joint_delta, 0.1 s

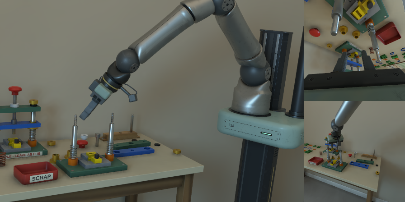R joints 4 45 -25 93 -14 19 53, 629 -314 970, 28 -48 -83, 86 51 0, 36. Torso joints 579. Base. Camera 1639 655 1304, -80 -56 -19, -59 80 9

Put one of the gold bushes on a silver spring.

R639506617466496492366500 B500500500
